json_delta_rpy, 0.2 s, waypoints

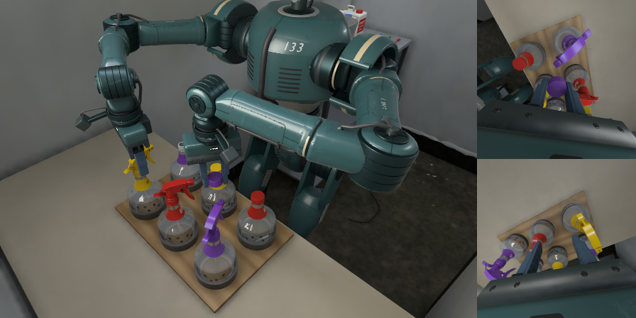R 494 -91 248, 0 -1 -100, -23 -97 1, 60. L 411 90 254, 0 -1 -100, 85 -53 0, 32. Base. Camera 730 486 748, -53 -54 -65, -70 71 -1

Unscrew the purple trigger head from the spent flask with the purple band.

{"right": {"position": {"x": -5.2, "y": 60.8, "z": -2.0}, "rotation": {"roll": 0.0, "pitch": 0.0, "yaw": 4.0}}, "left": {"position": {"x": 22.4, "y": 61.3, "z": -1.0}, "rotation": {"roll": 0.3, "pitch": 0.4, "yaw": -2.0}, "grip": 0.01}, "base": {"forward": -0.1, "left": 0.1, "turn_left": 0.0}}
